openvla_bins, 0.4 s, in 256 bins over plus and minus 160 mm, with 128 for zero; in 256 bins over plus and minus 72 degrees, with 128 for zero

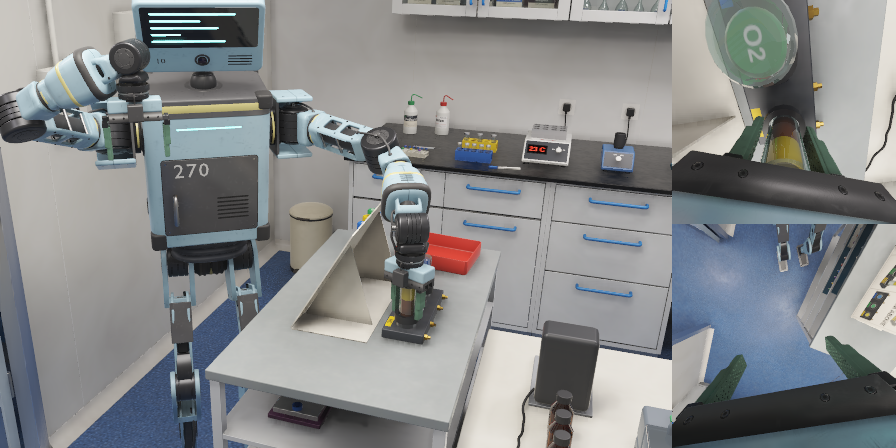R -435 -158 1530, -1 93 36, 96 -10 27, 110. L 168 203 1635, -1 93 36, 75 25 -61, 55. Base. Camera 840, 1 -93 -36

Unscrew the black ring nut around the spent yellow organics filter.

128 128 128 128 128 128 255 128 128 128 128 127 127 153 128 128 128
